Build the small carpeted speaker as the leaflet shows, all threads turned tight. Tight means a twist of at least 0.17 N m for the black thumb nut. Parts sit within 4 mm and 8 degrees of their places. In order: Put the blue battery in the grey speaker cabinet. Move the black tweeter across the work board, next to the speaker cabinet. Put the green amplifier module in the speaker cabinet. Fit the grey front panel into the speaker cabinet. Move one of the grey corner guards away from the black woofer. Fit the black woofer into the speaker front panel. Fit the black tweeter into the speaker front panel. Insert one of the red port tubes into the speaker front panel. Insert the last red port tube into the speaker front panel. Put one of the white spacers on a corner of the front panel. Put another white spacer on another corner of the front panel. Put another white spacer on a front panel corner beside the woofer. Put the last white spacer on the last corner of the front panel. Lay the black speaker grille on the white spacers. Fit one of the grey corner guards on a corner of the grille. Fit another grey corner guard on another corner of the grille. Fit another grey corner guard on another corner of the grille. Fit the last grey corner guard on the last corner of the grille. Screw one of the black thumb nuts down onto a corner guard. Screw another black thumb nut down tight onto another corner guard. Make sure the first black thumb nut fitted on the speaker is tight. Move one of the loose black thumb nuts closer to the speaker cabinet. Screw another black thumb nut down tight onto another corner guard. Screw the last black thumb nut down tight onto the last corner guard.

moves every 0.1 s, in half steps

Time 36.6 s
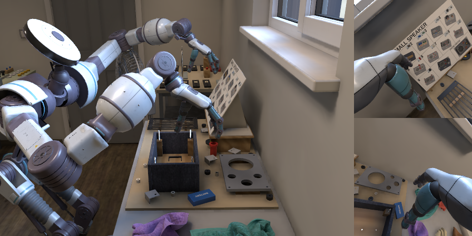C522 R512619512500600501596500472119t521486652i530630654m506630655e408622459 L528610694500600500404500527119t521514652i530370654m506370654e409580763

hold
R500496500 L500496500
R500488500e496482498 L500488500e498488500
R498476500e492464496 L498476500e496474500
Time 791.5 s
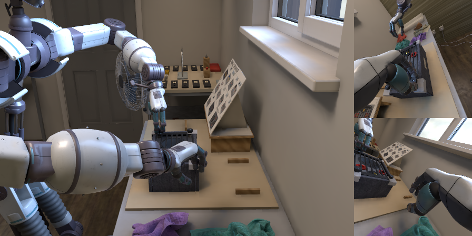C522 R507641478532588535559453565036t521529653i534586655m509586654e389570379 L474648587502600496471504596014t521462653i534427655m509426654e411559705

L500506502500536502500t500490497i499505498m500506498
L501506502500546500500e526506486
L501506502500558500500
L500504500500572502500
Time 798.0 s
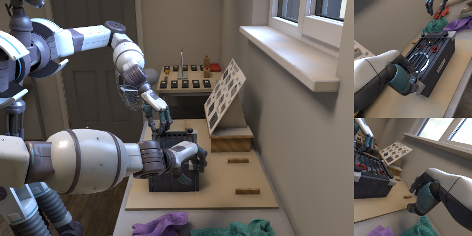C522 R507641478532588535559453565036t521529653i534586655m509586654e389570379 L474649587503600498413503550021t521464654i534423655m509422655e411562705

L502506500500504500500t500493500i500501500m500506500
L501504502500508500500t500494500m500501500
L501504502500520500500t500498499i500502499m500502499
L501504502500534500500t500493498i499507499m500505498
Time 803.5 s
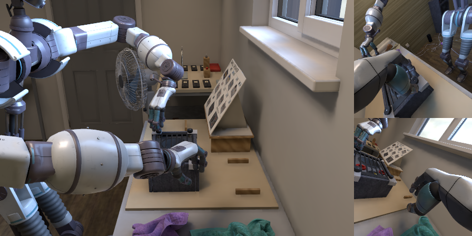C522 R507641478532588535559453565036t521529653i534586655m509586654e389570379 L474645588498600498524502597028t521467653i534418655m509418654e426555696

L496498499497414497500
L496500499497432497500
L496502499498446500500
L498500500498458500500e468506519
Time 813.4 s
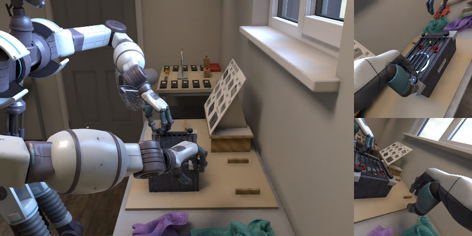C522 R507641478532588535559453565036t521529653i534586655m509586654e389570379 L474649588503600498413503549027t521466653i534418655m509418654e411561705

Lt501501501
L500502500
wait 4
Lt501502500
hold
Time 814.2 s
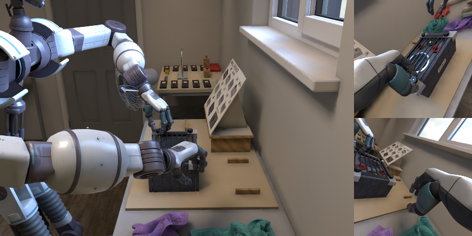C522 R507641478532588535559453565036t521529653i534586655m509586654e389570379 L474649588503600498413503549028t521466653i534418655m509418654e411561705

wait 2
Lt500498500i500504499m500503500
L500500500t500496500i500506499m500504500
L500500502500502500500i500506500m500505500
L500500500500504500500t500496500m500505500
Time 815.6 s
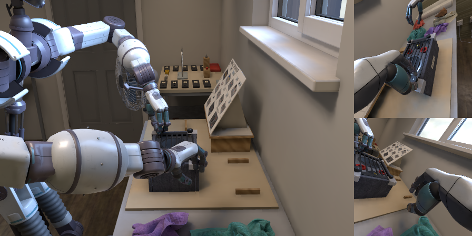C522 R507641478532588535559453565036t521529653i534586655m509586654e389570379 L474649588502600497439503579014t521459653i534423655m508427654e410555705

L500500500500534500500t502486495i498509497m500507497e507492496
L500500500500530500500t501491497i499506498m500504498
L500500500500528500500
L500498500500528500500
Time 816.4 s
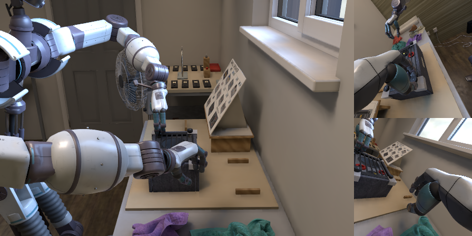C522 R507641478532588535559453565036t521529653i534586655m509586654e389570379 L474649588500600497481503598014t521459652i534423654m508427654e415554703

L500500500500560500500
L500500500500574500500t501489497i499508498m500505498e554516466
L500500500501592502500t502488497i499509498m500506498
L500500498501606502500t502486496i499509497m500507497e591510432
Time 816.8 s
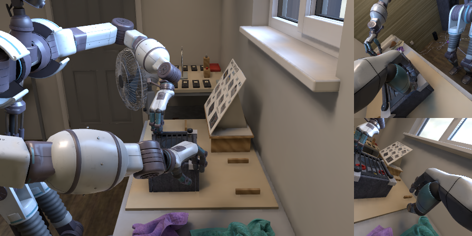C522 R507641478532588535559453565036t521529653i534586655m509586654e389570379 L474649587499600497533504594013t521459652i534423655m508426654e425558696

L500500498502612500500
L500500498502614500500e594500412
L500498498502614500500e591494407
L500498498504614501500e581488407
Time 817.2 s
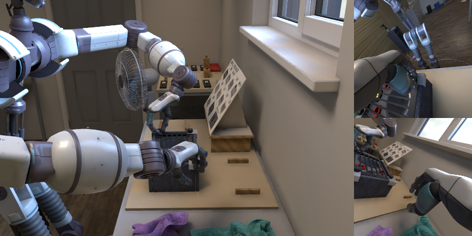C522 R507641478532588535559453565036t521529653i534586655m509586654e389570379 L475649587497600497592504539013t521459652i534424654m508427654e444559679

L499498498504612501500e572480409
L498498500504612499500e561466412
L498498500502614499500e550466422
L498498500502612500500
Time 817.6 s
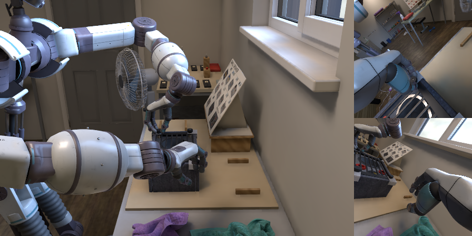C522 R507641478532588535559453565036t521529653i534586655m509586654e389570379 L474649586497600500591503459013t521459652i534424654m508427654e457554662

L500498500502598500500e527478451
L500498500502580499500
L500498502502550499500
L501500502502522500500
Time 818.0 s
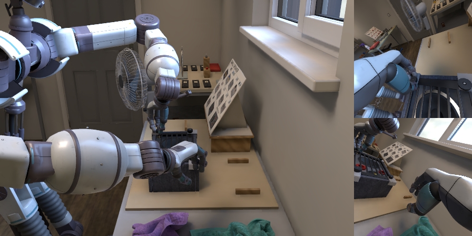C522 R507641478532588535559453565036t521529653i534586655m509586654e389570379 L474649586498600503553504415013t521459652i534424654m508427654e461551655

L501500502500506500500
hold
hold
Lt502489497i499506498m500505498
Lt501496499i500502499m500502499
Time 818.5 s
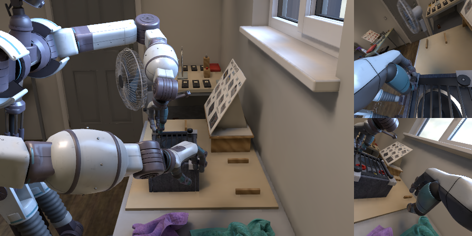C522 R507641478532588535559453565036t521529653i534586655m509586654e389570379 L474649586498600503550504413013t521459652i534424654m508427654e461551654

L501500502500494500500t500501500i500499500m500499500
L501498502
L501492502500494500500i500499500m500499500
L502486500500488500500t501500500i500499500m500499500
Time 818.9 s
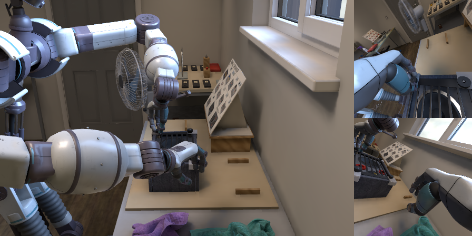C522 R507641478532588535559453565036t521529653i534586655m509586654e389570379 L474648586497600503552504415017t520461653i534423654m508425654e461551655

L502482500500462498500t500502500i500497500m500497500e493494513
L502484500500434498500t500504499i500497500m500496499e488500524
L501490502498410500500t500504500m500494500e480512538
L501500502498394501500i500498500e470520554
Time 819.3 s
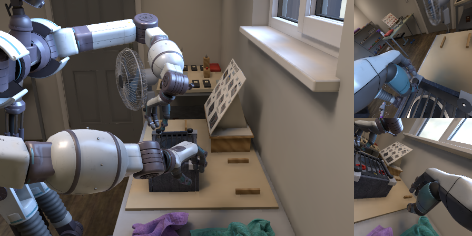C522 R507641478532588535559453565036t521529653i534586655m509586654e389570379 L474645586498600503582504443024t520464652i534420654m508421654e458551659

L501502504498386501500t501502501
L501500504498386500500e448518578
L499502506498386500500e438512585
L499500504498384500500m501499500
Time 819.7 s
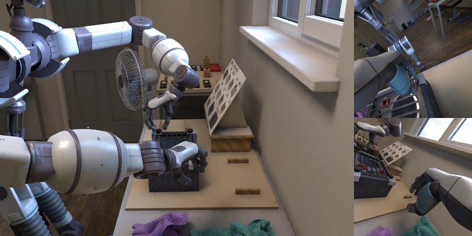C522 R507641478532588535559453565036t521529653i534586655m509586654e389570379 L475645587497600501598503521028t521466653i534418654m508418654e448554674

L499500504498384501500e415508594
L499500504496386499500
L497498503496386499500e400496586
L495500503496388499500
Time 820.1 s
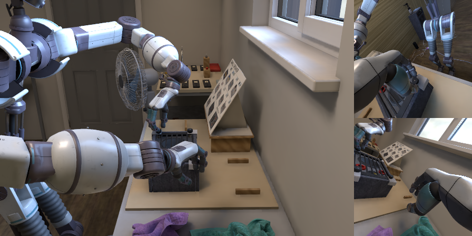C522 R507641478532588535559453565036t521529653i534586655m509586654e389570379 L474646588498600499551502586028t521467653i534418654m509418654e431555692

L498498501497398497500e412484563
L496500501496412499500
L499498498496432499500
L499498498497446497500e459500525
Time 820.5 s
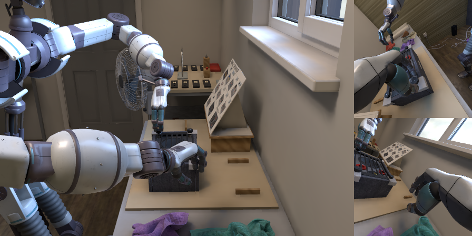C522 R507641478532588535559453565036t521529653i534586655m509586654e389570379 L474645588499600498489502599028t521466653i534418654m509418654e417551701

L500500500499456498500
L498500500498464500500
L498496500498468500500e479510511
L499498498499470498500e478522513
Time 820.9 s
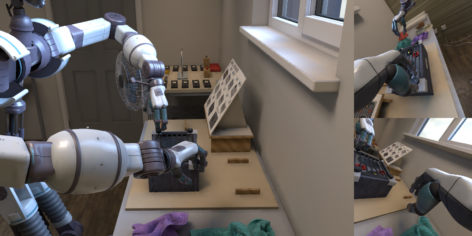C522 R507641478532588535559453565036t521529653i534586655m509586654e389570379 L474645588500600497462503592028t521466653i534418654m509418654e412552704

L498502500500472498500
L498502500500472500500
L500498500500468500500
L498500500500466500500
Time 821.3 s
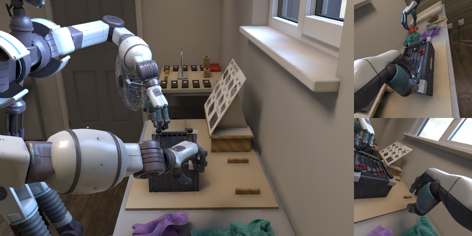C522 R507641478532588535559453565036t521529653i534586655m509586654e389570379 L474645588501600498443502582028t521466653i534418654m509418654e409555706

L500504500499462498500
L498510500500458498500
L498516500500454500500
L500518498500456500500e516524492
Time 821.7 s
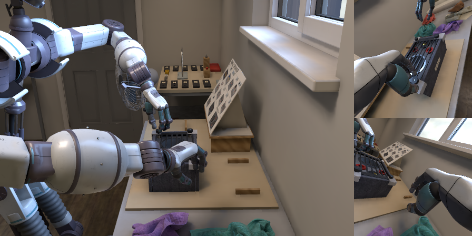C522 R507641478532588535559453565036t521529653i534586655m509586654e389570379 L474647588502600498421503561028t521466653i534418654m509418654e408561706

L500516498500470498500e514514493
L500510498500486498500
hold
hold
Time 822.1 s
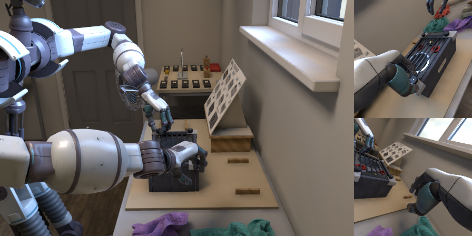C522 R507641478532588535559453565036t521529653i534586655m509586654e389570379 L474649588503600498413503549028t521467653i534418654m509418654e410563705

hold
hold
L500502500t501497500i500502500m500503500
Lt501495500i500503500m500504500
L500500500500502500500m500504500
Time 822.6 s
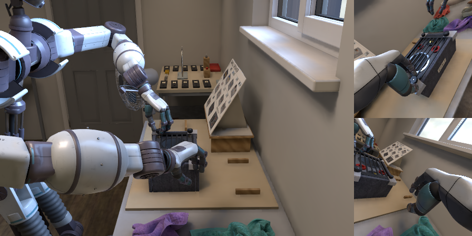C522 R507641478532588535559453565036t521529653i534586655m509586654e389570379 L474649588503600499413503549024t521465653i534420654m509420654e410563705

L500500500500504500500t500496500i500503500m500504500
L500500500500506500500t500496500i500503500m500504500
L500500500500508500500t500501500i500503500m500504500
L500500500500520500500i500499500m500504500
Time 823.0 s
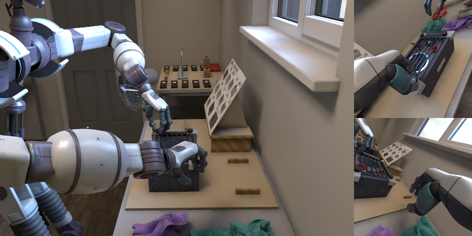C522 R507641478532588535559453565036t521529653i534586655m509586654e389570379 L474649588503600499415503553018t522462653i534422654m509424654e410562705

L500500500500534500500t500494498i499502499m500502499
L500500502500542500500t501487497i499505499m499504498
L498500501500544502500t502482495i498508498m499506497
L500498500500540502500
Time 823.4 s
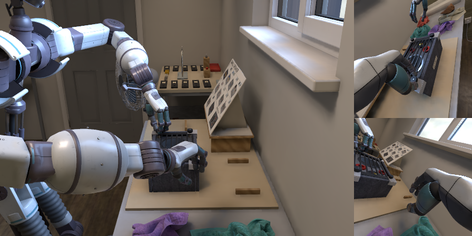C522 R507641478532588535559453565036t521529653i534586655m509586654e389570379 L474649588502600498433503574014t522458652i534421655m509425654e409559706

L500500500500536502500t501486496i498510497m500507497e512468495
L500500500500534500500
L500500500500532500500t500486496
L500498500500530500500i499510497e507500496
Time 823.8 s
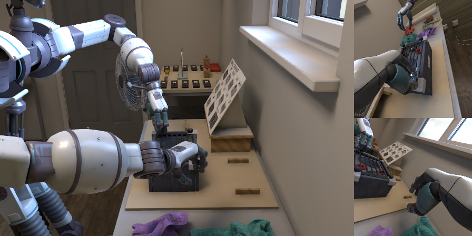C522 R507641478532588535559453565036t521529653i534586655m509586654e389570379 L474649588502600497453503588014t522458653i533422654m509426654e411553705

L500500500500530500500e504516499
L500500500500532502500
L500500500500534502500
L500500500500538500500
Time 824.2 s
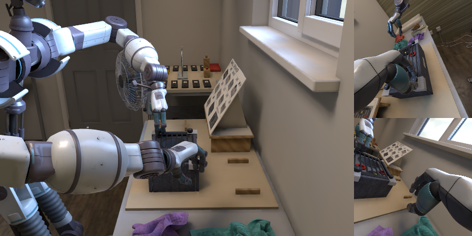C522 R507641478532588535559453565036t521529653i534586655m509586654e389570379 L474649588500600497475503597014t522458653i534422654m509426654e413556704

L500500500500546500500
L500500500500562500500
L500500500502576500500e556514465
L500500498502592500500
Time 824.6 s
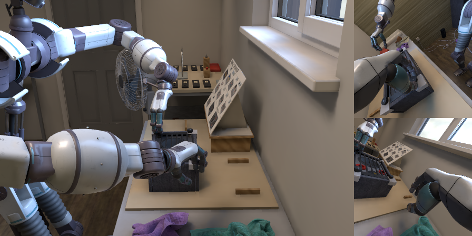C522 R507641478532588535559453565036t521529653i534586655m509586654e389570379 L474649587500600497518503598014t521458653i534422654m509426654e421559699

L500500498501606502500e591508432
L500500498501612502500
L500500498502612500500e594498412
L499498498502612500500
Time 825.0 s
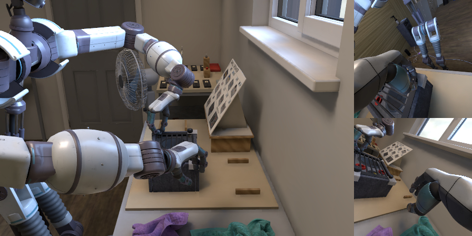C522 R507641478532588535560453565036t521529653i534586655m509586654e389570379 L475649587497600497582504556014t521458653i534422654m509426654e439561684

L499498498504612501500e580488409
L499500498504612501500e575472407
L498498500504612499500e563464413
L498498500502612499500e550470424
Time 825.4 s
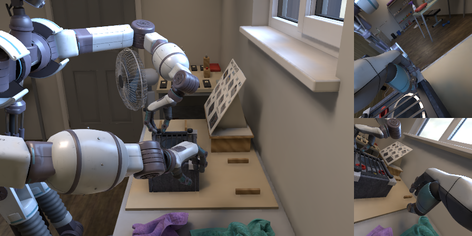C522 R507641478532588535559453565036t521529653i534586655m509586654e389570379 L474649586496600500598504478014t521459653i534423654m509426654e454557666

L498498500502610499500
L500500500502598499500e526478453
L500500502502580499500
L500500502502550499500
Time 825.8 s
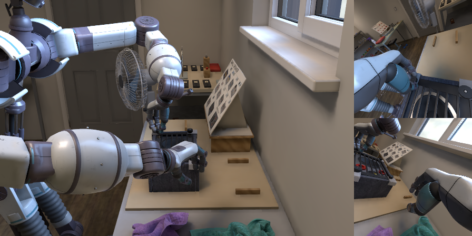C522 R507641478532588535559453565036t521529653i534586655m509586654e389570379 L474649586497600502560503420014t521459653i534423654m509426654e460553656

L501500502502524499500
hold
hold
hold
